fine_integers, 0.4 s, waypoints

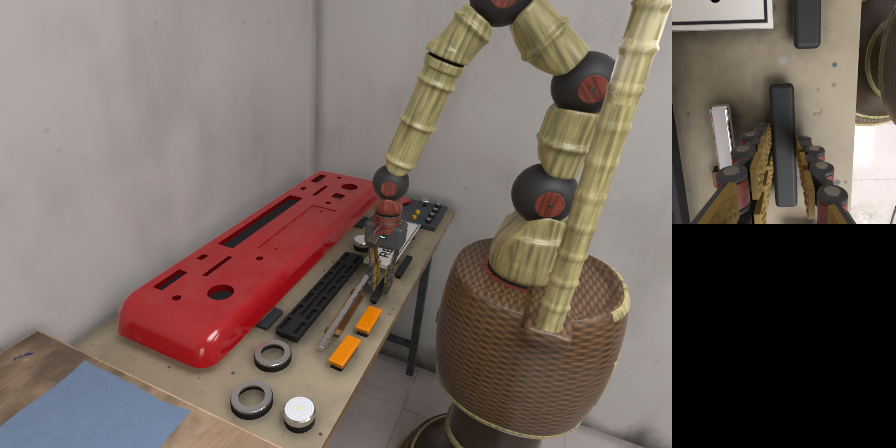R 346 70 831, 0 0 -100, -100 -2 0, 19. Base. Camera 69 958 1471, 37 -81 -46, -90 -43 3
34644,6990,83064,22429,-21980,46,1878,0,0,0

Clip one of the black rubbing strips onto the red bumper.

37602,4204,86978,22440,-21992,45,19,8,1,1
